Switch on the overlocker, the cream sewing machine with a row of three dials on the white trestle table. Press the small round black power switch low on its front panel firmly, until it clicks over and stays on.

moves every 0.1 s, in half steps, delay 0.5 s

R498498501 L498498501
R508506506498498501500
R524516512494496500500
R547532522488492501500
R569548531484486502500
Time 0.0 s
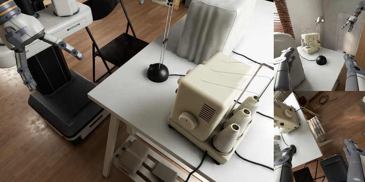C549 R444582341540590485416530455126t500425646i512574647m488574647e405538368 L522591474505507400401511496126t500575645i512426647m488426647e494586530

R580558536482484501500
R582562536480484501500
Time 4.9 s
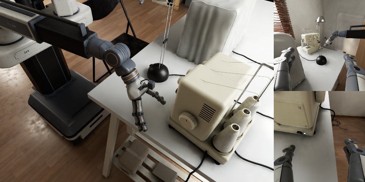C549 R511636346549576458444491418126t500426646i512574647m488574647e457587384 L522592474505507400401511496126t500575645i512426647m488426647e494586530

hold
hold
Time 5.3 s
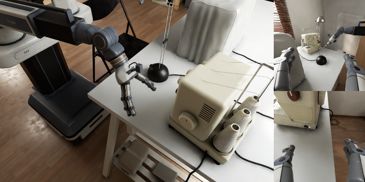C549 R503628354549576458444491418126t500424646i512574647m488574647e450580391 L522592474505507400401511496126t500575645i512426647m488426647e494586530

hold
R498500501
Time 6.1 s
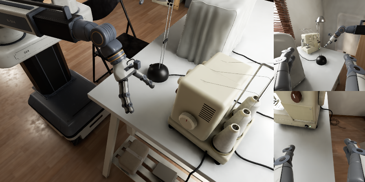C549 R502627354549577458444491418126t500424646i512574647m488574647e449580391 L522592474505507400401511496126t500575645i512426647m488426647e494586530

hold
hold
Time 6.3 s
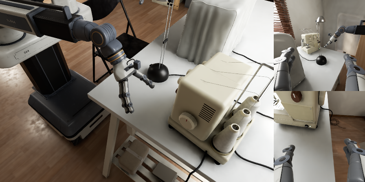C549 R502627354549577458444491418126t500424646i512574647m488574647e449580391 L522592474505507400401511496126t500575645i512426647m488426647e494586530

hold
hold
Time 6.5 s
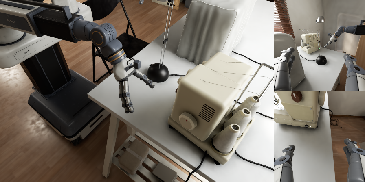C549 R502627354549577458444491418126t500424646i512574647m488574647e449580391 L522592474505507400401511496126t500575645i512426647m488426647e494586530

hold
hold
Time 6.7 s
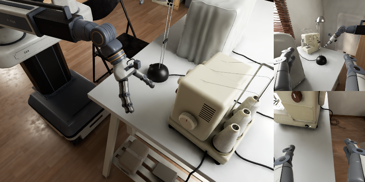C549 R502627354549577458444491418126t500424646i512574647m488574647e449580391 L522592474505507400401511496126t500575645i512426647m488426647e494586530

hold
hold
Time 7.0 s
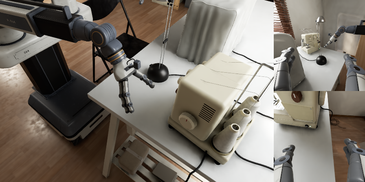C549 R502627354549577458444491418126t500424646i512574647m488574647e449580391 L522592474505507400401511496126t500575645i512426647m488426647e494586530

done
